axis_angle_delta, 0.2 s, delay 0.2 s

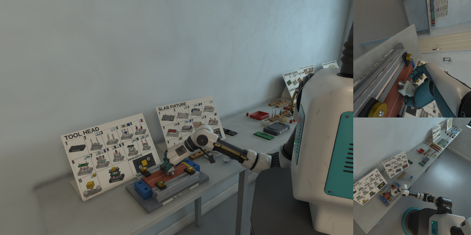R 513 -295 108, 53 -31 -79, 49 87 -1, 49, tips 15 15 124, 24 78 125, 7 79 125, -10 41 66, -21 39 59. Base. Camera 133 490 664, 37 -86 -35, -92 -38 -4

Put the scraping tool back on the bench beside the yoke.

position: -0.2 0.2 -0.4; rotation: -0.49 -0.87 0.03 15.2; gripper: 4.9; thumb: 0.0 0.0 0.0; index: -0.1 0.0 0.0; middle: 0.0 0.0 0.0; ring: 0.0 0.0 0.0; little: 0.0 0.0 0.0
base: 0.0 0.0 0.0
